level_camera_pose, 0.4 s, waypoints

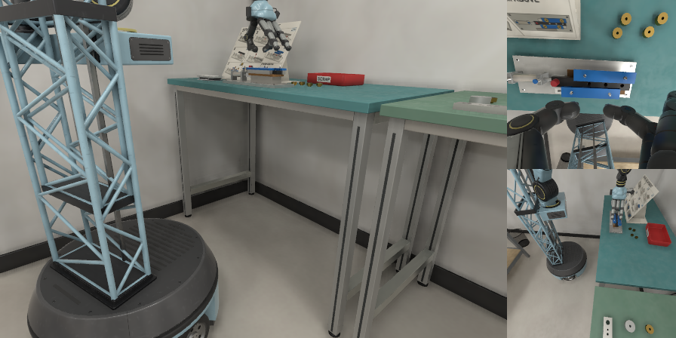R 26 -31 1260, 1 100 1, 64 0 -77, 36, tips 0 -31 158, 30 125 157, 0 29 160, -30 124 157. Base. Camera 951, 0 35 94, 100 -1 0
R506492565501600501564500423036t500500500i500500500m500500500r500500500 B500500500

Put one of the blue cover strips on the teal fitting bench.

R506496565500600501565501424036r500501500
